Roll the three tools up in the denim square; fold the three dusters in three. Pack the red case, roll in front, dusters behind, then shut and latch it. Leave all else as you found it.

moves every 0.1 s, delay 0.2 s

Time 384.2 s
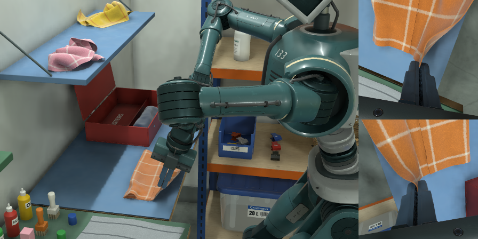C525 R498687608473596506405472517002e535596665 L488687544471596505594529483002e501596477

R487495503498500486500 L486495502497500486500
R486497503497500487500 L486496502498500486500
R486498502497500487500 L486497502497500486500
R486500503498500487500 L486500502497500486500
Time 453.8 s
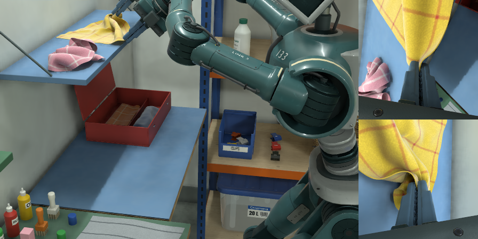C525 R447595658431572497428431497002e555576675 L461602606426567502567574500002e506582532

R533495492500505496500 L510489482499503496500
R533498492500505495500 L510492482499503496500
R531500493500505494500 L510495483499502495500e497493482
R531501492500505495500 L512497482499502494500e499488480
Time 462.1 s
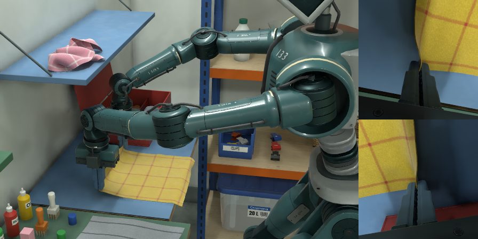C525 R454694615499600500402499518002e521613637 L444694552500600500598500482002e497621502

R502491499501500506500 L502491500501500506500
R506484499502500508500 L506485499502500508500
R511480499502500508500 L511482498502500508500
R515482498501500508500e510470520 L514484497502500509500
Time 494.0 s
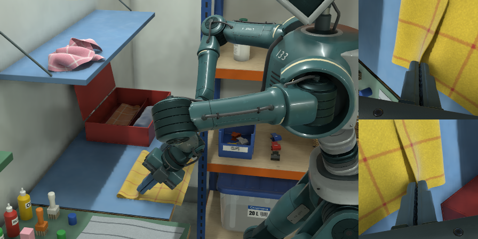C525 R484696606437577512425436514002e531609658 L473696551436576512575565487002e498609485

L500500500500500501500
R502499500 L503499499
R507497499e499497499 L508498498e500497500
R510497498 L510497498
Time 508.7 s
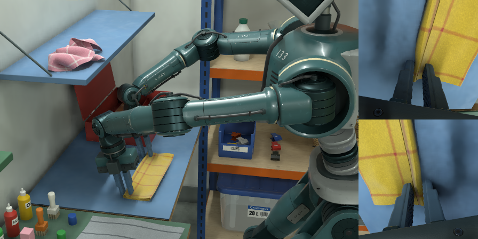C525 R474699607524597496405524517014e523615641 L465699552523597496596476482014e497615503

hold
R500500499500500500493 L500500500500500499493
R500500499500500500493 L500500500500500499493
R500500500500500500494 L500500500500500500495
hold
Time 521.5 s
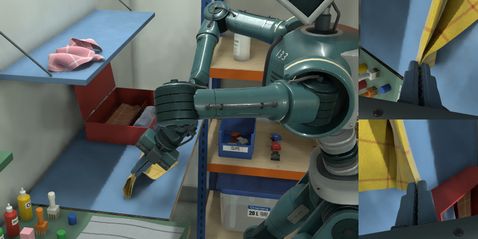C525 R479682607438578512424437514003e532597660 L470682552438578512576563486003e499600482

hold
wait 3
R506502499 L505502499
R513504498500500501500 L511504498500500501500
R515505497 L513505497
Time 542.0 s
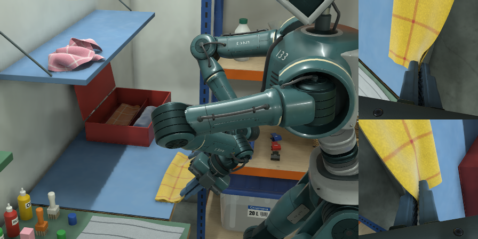C525 R509698603425560528444420520005e522617637 L503695546434575512573567486003e497615491

R489487501500499494500 L491484502
R489487501501499494500 L490485502501500500500e500484494
R489487502501499496500 L490486502501501500500e501482493
R489487503501499497500 L490485502501501500500
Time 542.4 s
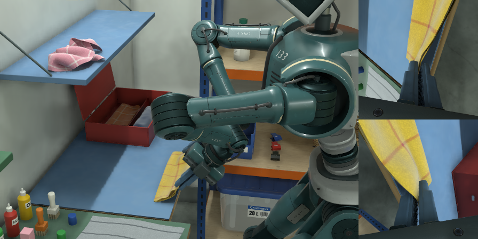C525 R503692603431567526435426519005e523605642 L499688547434575512573567487003e497606488

R488486502501499497500 L489485502502501499500
R488485502501499497500 L489485502502502499500
R488486503501500497500 L489485502
R488486503501500497500 L488485503501501500500
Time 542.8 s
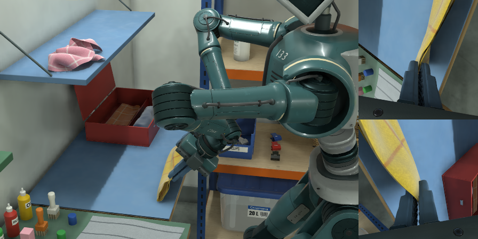C525 R499687604433570526432429517005e524599645 L495682547435575514574566487003e498601484

R488486503501499497500 L487485503502502499500
R487486502501499497500 L487486502502502499500
R486486502501499497500 L486486503502501500500
R486487503501499497500 L486486503502501500500
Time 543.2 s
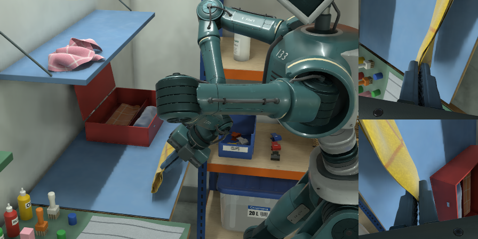C525 R494680605437573527428432515005e526592647 L490675548436575518574566486003e500595479

R486487503501500498500 L485487503502502499500e506486492
R485487503e505499508 L485487503502502499500
R483487503e505501509 L484487504502502500500
R483488505501501499500 L483487504502502500500
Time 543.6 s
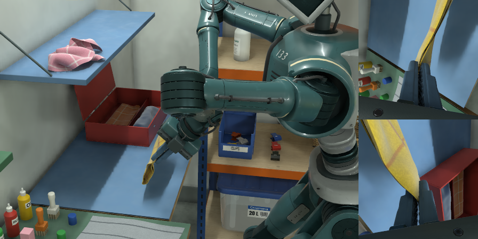C525 R487674606439575528426435513005e529586650 L482669550438575522574565487003e504588474

R481487504 L482487504502502500500e504499490
R481488504501501499500 L481488504502502500500e503506490
R481489504 L480489504502502500500e503504492
R482490504 L482489504502502500500e503499496
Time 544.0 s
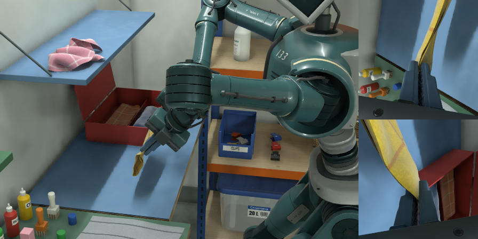C525 R480669608441575529425435514005e530585651 L476664551439575525574566486003e505586471

R489493502 L489493503e502497498
L496497501501500500500
hold
R500500501
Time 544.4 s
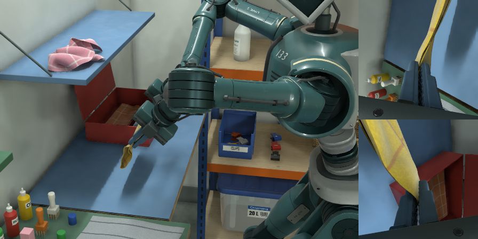C525 R473665609441575530425436514005e530583651 L469660553439574529574566486003e506587469

hold
hold
hold
hold
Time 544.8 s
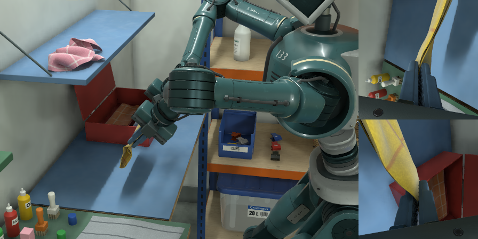C525 R473665609441575530425436514005e531583651 L468659553439574529574566487003e506587469

hold
hold
hold
L500501500e499511495
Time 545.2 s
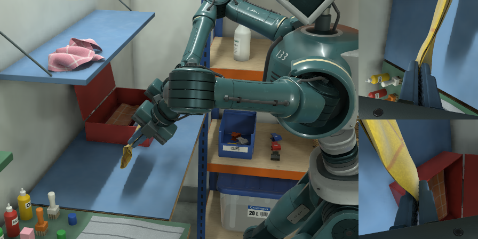C525 R473665609441575530425436514005e531583651 L468659553439574529574566487003e506587469

Le499524490
Le500530488
L500500500e501531489
Le501531492
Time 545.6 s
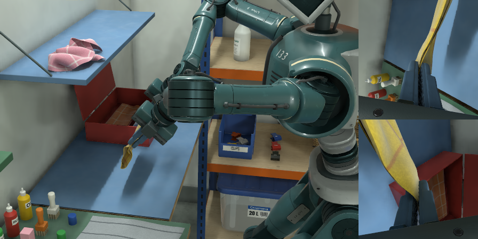C525 R473665609441575530425436514005e530583651 L469660553439574529574566487003e506595466

Le501529494
Le503529494
Le504531495
Le504529498
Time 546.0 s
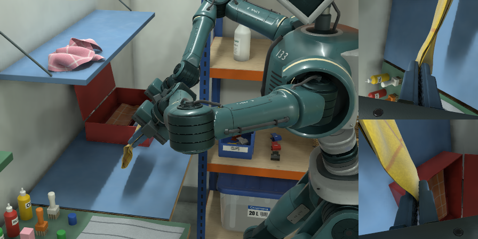C525 R473664609441575530425436514005e530583651 L469659553440574529574566487003e507605463

Le504527500
Le504522499
L500500500
hold
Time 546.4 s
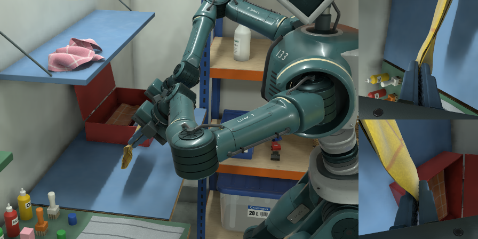C525 R473665609441575530425436514005e530583651 L469660553440574529574566487003e508618462

hold
hold
B504500496
B516498484
B531495468
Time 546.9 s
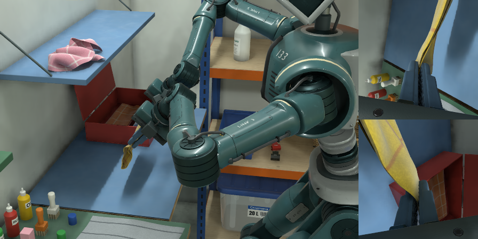C525 R473665609441575530425436514005e530583651 L469660553439574529574566487003e509620462

R498502501500501499500 B544492455
B550491449
B550491450
R500500500 B542492457
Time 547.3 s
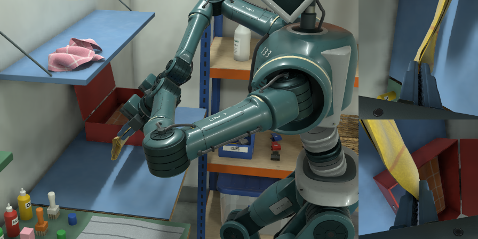C525 R465664628445575536427436522005e526583665 L455660572443574535572566479003e481620481

B529495469
B514498485
hold
hold
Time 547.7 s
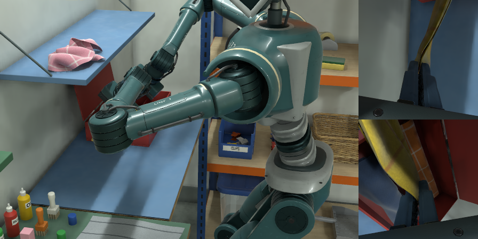C525 R459665649450576542429436531005e524583677 L442660595448574541570565470003e461620498

hold
hold
hold
hold
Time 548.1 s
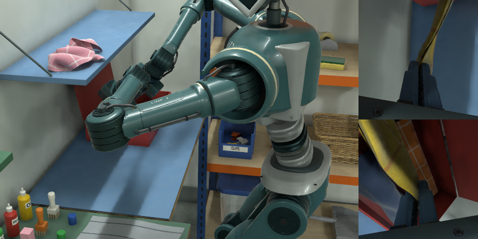C525 R459664649450575542430436531005e524583676 L442659594447574542569566471003e462620497

R498500508500499500500 L501500508500499500500
R496500517500498501500 L502500516500498500500
R495500522501497501500e512507515 L502500520500497501500
R494500520501497501500e513512517 L501499520500497501500
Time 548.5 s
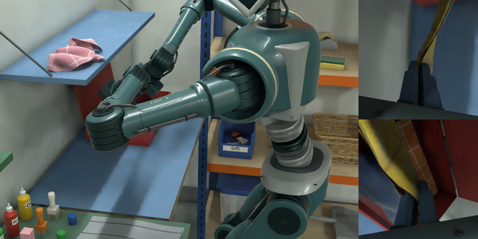C525 R459665650450575542429436530005e525583677 L442660596447574541570566471003e461621499

R494501520500497501500 L501500519500497500500
R495501520500497501500 L501500519500497500500
R495500520501497501500 L501500520500497501500
R495501520501497500500e511507511 L500500520500497501500
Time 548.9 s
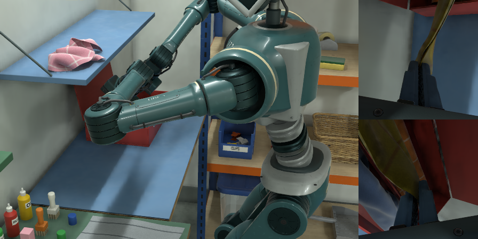C525 R456665659447574540429435527005e530586684 L443660604445574539571566474003e459622510

R494501521500497500500e513512513 L500500520500497500500
R494501521500498501500e513510512 L500500520501497500500
R494501521501497501500 L500500520501498501500
R495501521501497501500 L500500520500498501500
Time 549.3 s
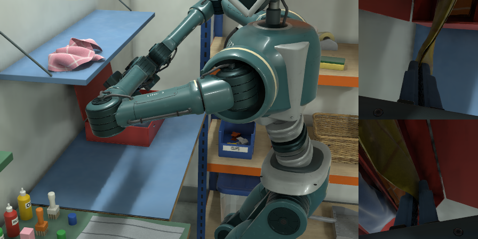C525 R454665668445574539428434523005e535589689 L443660613443574536571566477003e458623520

R495502523500498500500 L500501522500497501500
R495503524500498499500e509507507 L500501524500497502500
R495503526500498498500e510511508 L500501526501498502500
R496503527500498498500 L500502527501498502500
